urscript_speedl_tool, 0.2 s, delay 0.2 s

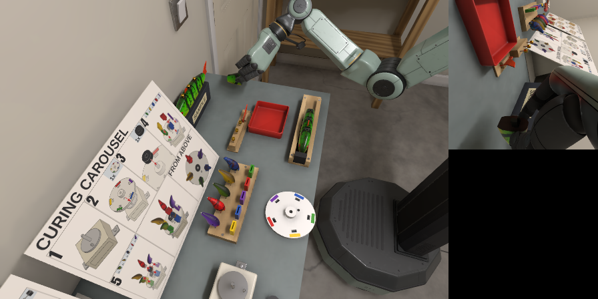R 22 588 750, -68 71 20, -31 -2 -95, 7, tips 20 38 148, 21 75 150, 8 54 76, -13 52 68. Base. Camera 669, -5 80 59, 100 6 0

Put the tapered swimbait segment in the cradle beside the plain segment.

speedl(in_tool([0.065, 0.002, -0.092, 0.51, 0.01, 0.49]), a=5)
rq_move(255)
set_thumb([0.000, 0.000, 0.000])
set_index([0.000, 0.000, 0.000])
set_middle([0.000, 0.000, 0.000])
set_ring([0.000, 0.000, 0.000])
set_base([0.000, 0.000, 0.00])
